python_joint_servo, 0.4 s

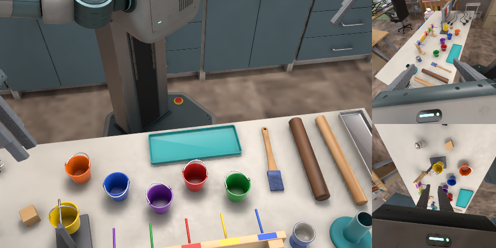R joints 69 125 -49 121 117 -72 138, 331 -594 285, 51 10 -85, -62 73 -29, 26. L joints 87 33 -51 83 118 -87 140, 643 74 357, -6 -79 -61, -99 11 -4, 128. Torso joints 604. Camera 839 -663 881, -44 44 -79, 70 71 0
right.servo_j([1.203, 2.177, -0.860, 2.111, 2.036, -1.248, 2.413])
right.gripper.move(0.026)
left.servo_j([1.517, 0.579, -0.889, 1.445, 2.060, -1.513, 2.442])
left.gripper.move(0.128)
torso.move(0.604)

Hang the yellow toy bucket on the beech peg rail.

right.servo_j([1.011, 2.065, -0.734, 2.151, 1.833, -1.371, 2.416])
